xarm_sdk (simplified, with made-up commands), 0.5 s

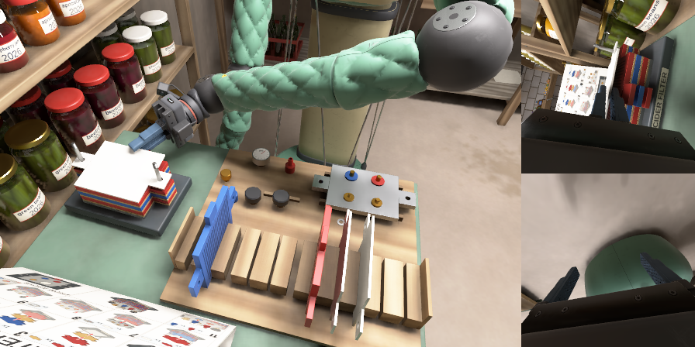R 267 -297 198, -36 34 -87, -87 -46 18, 110. L 725 -279 943, 90 -40 -15, -17 -1 -99, 9. Base. Camera 1115 158 1441, -62 -25 -74, -37 93 -1
right.set_servo_cartesian([267.0, -297.2, 197.8, 168.4, 27.5, -67.8])
right.set_gripper_position(850)
left.set_servo_cartesian([725.0, -278.8, 943.2, -98.9, -4.2, -113.1])
left.set_gripper_position(72)
base.move(0.0, 0.0, 0.0)

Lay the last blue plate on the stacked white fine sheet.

right.set_servo_cartesian([267.1, -297.2, 197.9, 168.4, 27.4, -67.8])
left.set_servo_cartesian([703.2, -238.7, 966.9, -105.2, -14.9, -107.9])
left.set_gripper_position(196)
